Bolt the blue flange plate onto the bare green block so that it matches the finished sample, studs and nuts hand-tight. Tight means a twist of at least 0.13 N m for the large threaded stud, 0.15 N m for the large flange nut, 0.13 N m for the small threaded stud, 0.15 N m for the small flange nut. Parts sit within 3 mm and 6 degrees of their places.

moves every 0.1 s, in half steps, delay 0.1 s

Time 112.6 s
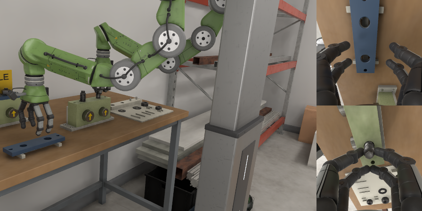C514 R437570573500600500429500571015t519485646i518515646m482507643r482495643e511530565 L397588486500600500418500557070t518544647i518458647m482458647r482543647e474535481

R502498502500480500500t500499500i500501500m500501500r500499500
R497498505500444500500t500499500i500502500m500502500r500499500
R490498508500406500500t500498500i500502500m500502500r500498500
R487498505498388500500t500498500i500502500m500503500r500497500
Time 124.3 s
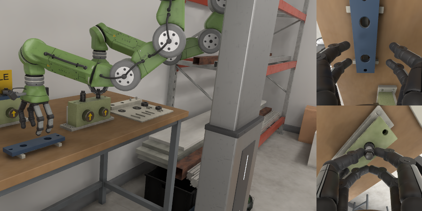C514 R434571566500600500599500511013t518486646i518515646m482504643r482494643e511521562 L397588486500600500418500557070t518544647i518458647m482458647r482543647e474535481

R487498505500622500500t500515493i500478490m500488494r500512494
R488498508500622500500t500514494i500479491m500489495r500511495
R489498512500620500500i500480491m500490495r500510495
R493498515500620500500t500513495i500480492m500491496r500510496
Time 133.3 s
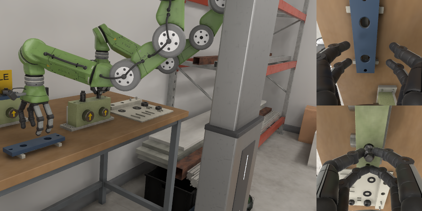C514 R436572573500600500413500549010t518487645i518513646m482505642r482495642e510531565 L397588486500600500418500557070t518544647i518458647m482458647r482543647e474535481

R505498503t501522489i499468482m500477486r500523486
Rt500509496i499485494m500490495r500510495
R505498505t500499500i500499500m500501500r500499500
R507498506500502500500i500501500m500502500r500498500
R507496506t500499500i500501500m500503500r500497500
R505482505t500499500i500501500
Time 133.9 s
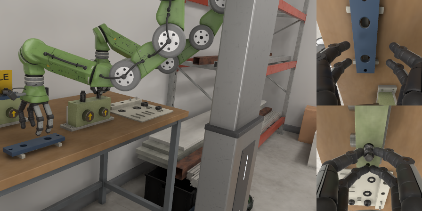C514 R436572573500600500413500549015t518484646i518515647m482507643r482493643e510531565 L397588486500600500418500557070t518544647i518458647m482458647r482543647e474535481

R505462505500498500500t499497499i500503499m500504500r500496500
R508454518500488500500t499497499m500503500r500497500
R514460540500478500500i500504499m500507501r500493501
R524482571498464500500t500499501i500503500m500507502r500492502
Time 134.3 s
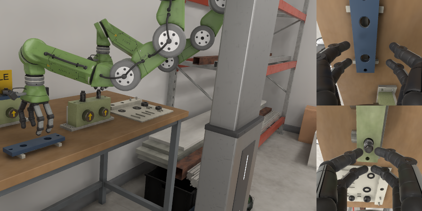C514 R437565575500600500411500547021t518481645i518518646m482511643r482490643e509529566 L398588486500600500418500557070t518544647i518458647m482458647r482543647e474535481

R530508598500450498500m500507503r500493503
R535530614500442498500t501499501m500505502r500495502
R534538618500440500500m500504502r500497502
R535540616500442500500r500498501
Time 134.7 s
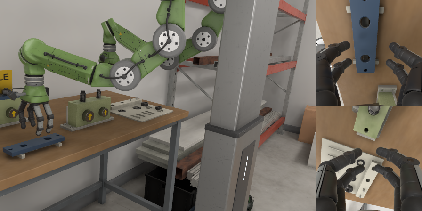C514 R442566594500600500401500515024t518480646i518520646m482518646r482482646e512528573 L398588486500600500418500557070t518544647i518458647m482458647r482543647e474535481

R535540614502442500500
R535540614502440502500r500499500
R535540614502440502500
R535540614502440500500
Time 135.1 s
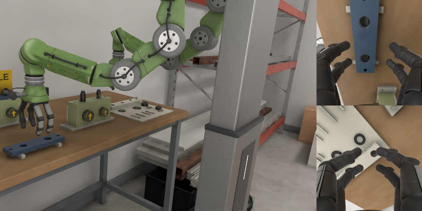C514 R449575619500600499404500471025t519479646i518520646m482520647r482480647e516529583 L398588486500600500418500557070t518544647i518458647m482458647r482543647e474535481

R535540616502440500500
R533538611502442502500
R531536605502446502500
R525528583502456500500
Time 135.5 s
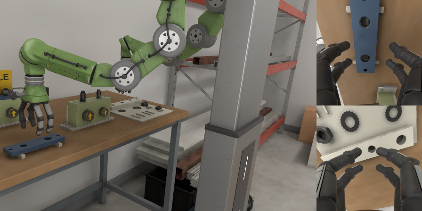C514 R456584643500600499425499433025t519479646i518520646m482520647r482479647e516526595 L398588486500600500418500557070t518544647i518458647m482458647r482543647e474535481

R518518559502470500500
R510508529503484503500
R504500509
R502498498
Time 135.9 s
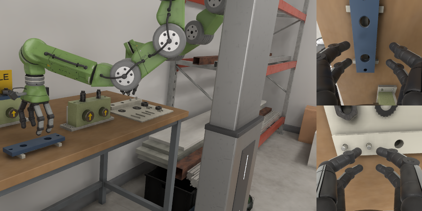C514 R460589656500600499443499418025t519479646i518520646m482520647r482479647e515521602 L398588486500600500418500557070t518544647i518458647m482458647r482543647e474535481

hold
hold
Re493478505
Re493478505
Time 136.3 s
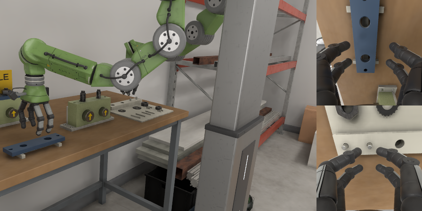C514 R460589656500600500443500418025t519479646i518520646m482520647r482479647e516522602 L398588486500600500418500557070t518544647i518458647m482458647r482543647e474535481

R500500498
hold
hold
Re493476505
Re493476505
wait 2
R502512498500500498500e493510503 Le496510501
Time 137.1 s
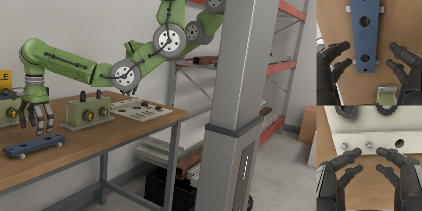C514 R460589656500600500443500418025t519479646i518520646m482520647r482479647e516522602 L398588486500600500418500557070t518544647i518458647m482458647r482543647e474535481

R500526498
R500532498
R500524500
R504518499
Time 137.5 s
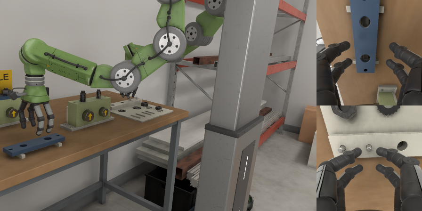C514 R460593656501600500443500418025t519479646i518520646m482520647r482479647e515523602 L398588486500600500418500557070t518544647i518458647m482458647r482543647e474536481

hold
hold
hold
hold
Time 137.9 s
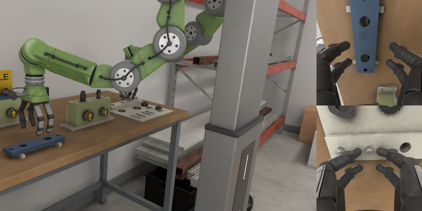C514 R460596656500600500443500418025t519479646i518520646m482520647r482479647e515523603 L398588486500600500418500557070t518544647i518458647m482458647r482543647e474536481

Rt500502501i500499501m500497500r500503500
Rt500504501i500496501m500495500r500505500
R503500497t500505500m500495500r500505500
Rt500506500i500494500m500495500r500505500
R502498498t500506500i500494500m500495500r500505500
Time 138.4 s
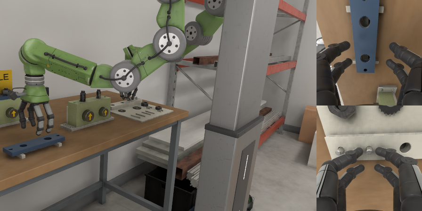C514 R460596656500600500443500418019t519483647i518518647m482517647r482483647e515523602 L398588486500600500418500557070t518544647i518458647m482458647r482543647e474536481

Rt500505500i500494500m500495500r500505500
Rt500506500i500494500m500494500r500505500
Rt500504500i500494500m500494500r500505500
Rt500501499i500499499m500494500r500505500
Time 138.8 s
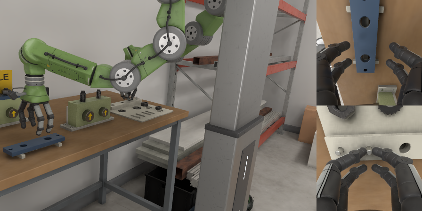C514 R460596656500600500443500418008t519489647i518512647m482511647r482489647e515523602 L398588486500600500418500557070t518544647i518458647m482458647r482543647e474536481

Rt500500499m500495500r500505500
Rt500506498i500492497m500496498r500504498
Rt500512496i500484494m500489494r500510494
Rt500516493i500478490m500483490r500517490
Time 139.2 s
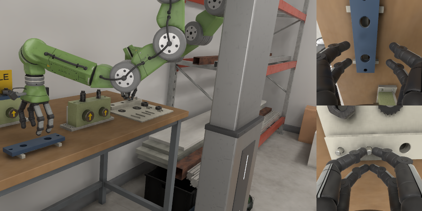C514 R460596656501600500443500418007t519489647i518512647m482506647r482493647e515523602 L398588486500600500418500557070t518544647i518458647m482458647r482543647e474536481

Rt500516492i500477489m500482490r500518490
hold
Rr500517491
hold
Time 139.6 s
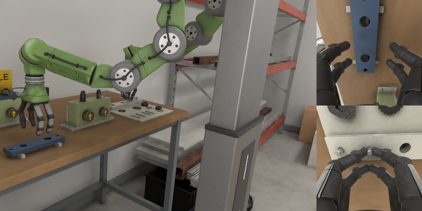C514 R460596656501600500443500418004t519491647i518511647m482505646r482494645e515523602 L398588486500600500418500557070t518544647i518458647m482458647r482543647e474536481

hold
R502476498
R502450498
R502428498
R499416494500498500500
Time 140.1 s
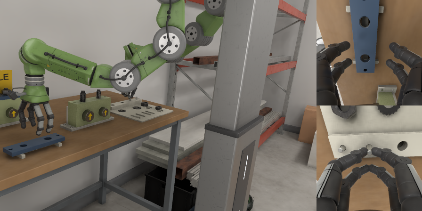C514 R460591656500600500443500418004t519491647i518511647m482505646r482494645e515524602 L398588486500600500418500557070t518544647i518458647m482458647r482543647e474536481

R490418471498492500500
R479432444498486498500
R469444418498480498500
R459452395498476500500
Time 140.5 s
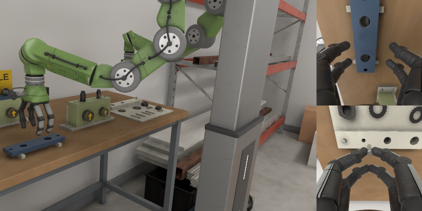C514 R458575650500600500448500415004t519491647i518511647m482505646r482494645e515523599 L398588486500600500418500557070t518544647i518458647m482458647r482543647e474536481

R455456386498474500500
R455456384500472498500
R457456386498472498500
R457456386498472500500
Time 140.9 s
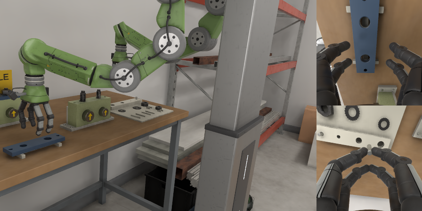C514 R448566628500600501465501406004t519491647i518511647m482505646r482494645e512523588 L398588486500600500418500557070t518544647i518458647m482458647r482543647e474536481

R457456386498472500500e475468456 Le498502502
R457456386498472500500
R457456386498472500500
R457460386498472500500
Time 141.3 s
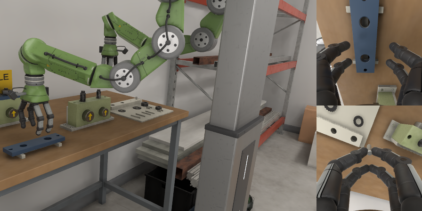C514 R438556604501600501484501401004t519491647i518511647m482505646r482494645e507517578 L397588486500600500418500557070t518544647i518458647m482458647r482543647e474536481

R455464384498472500500
R455472384498472500500
R455482384498472502500
R456490382500474502500
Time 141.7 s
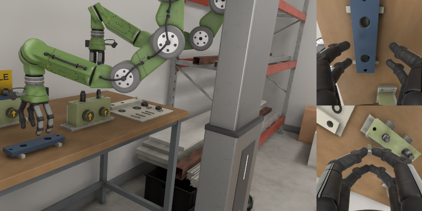C514 R427549580501600500505500400004t519491647i518511647m482505646r482494645e499511568 L397588486500600500418500557070t518544647i518458647m482458647r482543647e474536481

R456494382500474502500
R457498384498474502500
R460506391498474502500
R465518407500478502500
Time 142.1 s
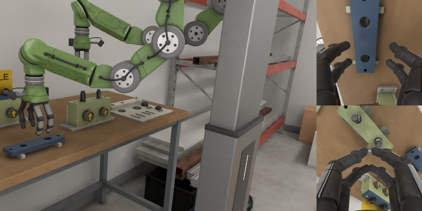C514 R417548555502600500524500403004t519491647i518511647m482505646r482494645e491506557 L397588486500600500418500557070t518544647i518458647m482458647r482543647e474536481

R478550438500486502500
R492580472497494503500
R501582494497498503500
R503560503
